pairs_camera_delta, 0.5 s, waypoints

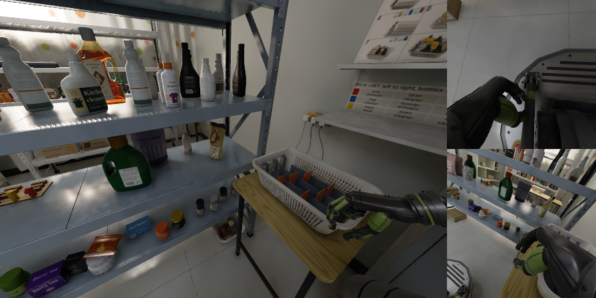R 291 198 368, -40 83 39, -63 -55 55, 18, tips 15 31 125, 24 63 125, 7 63 125, -10 40 66, -21 39 59. L -178 917 338, 57 74 36, 73 -25 -63, 17, tips 15 -30 124, 23 -62 125, 6 -63 125, -10 -41 66, -21 -39 60. Base. Head -29 29. Camera 1286, 0 -88 -48

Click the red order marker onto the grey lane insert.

R: position x=-3 y=+6 z=-13 rotation rx=+0.1 ry=-1.8 rz=-0.1 grip=+1 thumb thumb_x=+1 thumb_y=+0 thumb_z=+0 index index_x=+0 index_y=+1 index_z=+0 middle middle_x=+0 middle_y=+0 middle_z=+0 ring ring_x=+0 ring_y=+0 ring_z=+0 little little_x=+0 little_y=+0 little_z=-1 | L: position x=+0 y=+0 z=+0 rotation rx=-0.1 ry=+0.2 rz=-0.2 grip=+1 thumb thumb_x=+0 thumb_y=+0 thumb_z=+0 index index_x=+0 index_y=-1 index_z=+0 middle middle_x=+0 middle_y=+0 middle_z=+0 ring ring_x=+0 ring_y=+0 ring_z=+0 little little_x=+0 little_y=+0 little_z=+0 | base forward=+0 left=+0 turn_left=+0.0
